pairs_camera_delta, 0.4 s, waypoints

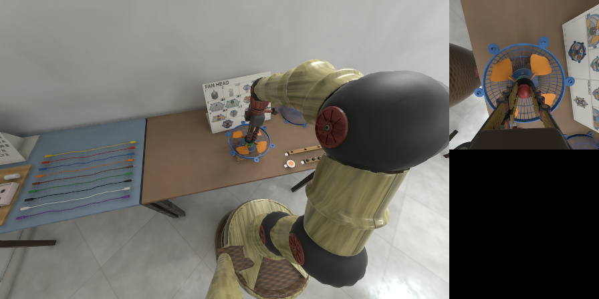R 135 -76 780, 0 51 86, -12 -85 50, 29. Base. Camera 791, 0 -51 -86

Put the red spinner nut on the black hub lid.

position x=+0 y=+1 z=+0 rotation rx=-0.7 ry=+25.8 rz=+43.0 grip=-29 | base forward=+0 left=+1 turn_left=+0.0
